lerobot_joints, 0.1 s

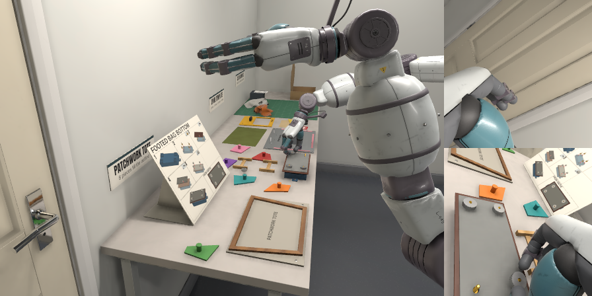R joints 100 64 -99 80 120 -43 -56, 750 -439 52, 0 0 -100, 59 80 0, 14, tips 24 34 133, 26 82 135, 9 54 92. L joints 69 24 2 114 11 -81 107, 839 366 588, 89 -45 -9, -43 -88 19, 119, tips 21 14 152, 30 -130 154, 6 -130 154. Torso joints 483. Base. Camera 672 1017 636, 26 -89 -36, -96 -28 -1
{"right_j1.pos": 100.3, "right_j2.pos": 64.1, "right_j3.pos": -99.3, "right_j4.pos": 79.6, "right_j5.pos": 120.4, "right_j6.pos": -42.8, "right_j7.pos": -56.1, "right_grip.pos": 12, "right_thumb_x.pos": 23.9, "right_thumb_y.pos": 33.6, "right_thumb_z.pos": 132.9, "right_index_x.pos": 25.9, "right_index_y.pos": 82.3, "right_index_z.pos": 134.9, "right_middle_x.pos": 8.7, "right_middle_y.pos": 54.1, "right_middle_z.pos": 92.4, "left_j1.pos": 68.7, "left_j2.pos": 23.5, "left_j3.pos": 2.2, "left_j4.pos": 113.7, "left_j5.pos": 11.4, "left_j6.pos": -81.4, "left_j7.pos": 106.9, "left_grip.pos": 100, "left_thumb_x.pos": 21.4, "left_thumb_y.pos": 13.5, "left_thumb_z.pos": 151.9, "left_index_x.pos": 29.9, "left_index_y.pos": -129.6, "left_index_z.pos": 153.6, "left_middle_x.pos": 5.8, "left_middle_y.pos": -130.1, "left_middle_z.pos": 154.5, "t1.pos": 483.3, "forward.pos": 0.0, "left.pos": 0.0, "turn_left.pos": 0.0}

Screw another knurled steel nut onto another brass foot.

{"right_j1.pos": 98.1, "right_j2.pos": 59.3, "right_j3.pos": -95.5, "right_j4.pos": 70.5, "right_j5.pos": 127.8, "right_j6.pos": -58.1, "right_j7.pos": -79.7, "right_grip.pos": 12, "right_thumb_x.pos": 24.0, "right_thumb_y.pos": 33.3, "right_thumb_z.pos": 132.8, "right_index_x.pos": 26.2, "right_index_y.pos": 82.5, "right_index_z.pos": 134.8, "right_middle_x.pos": 8.8, "right_middle_y.pos": 53.9, "right_middle_z.pos": 92.5, "left_j1.pos": 68.5, "left_j2.pos": 23.5, "left_j3.pos": 2.2, "left_j4.pos": 113.6, "left_j5.pos": 11.4, "left_j6.pos": -81.2, "left_j7.pos": 106.9, "left_grip.pos": 100, "left_thumb_x.pos": 21.3, "left_thumb_y.pos": 13.5, "left_thumb_z.pos": 151.9, "left_index_x.pos": 29.9, "left_index_y.pos": -129.5, "left_index_z.pos": 153.6, "left_middle_x.pos": 5.8, "left_middle_y.pos": -130.0, "left_middle_z.pos": 154.5, "t1.pos": 484.0, "forward.pos": 0.0, "left.pos": 0.0, "turn_left.pos": 0.0}
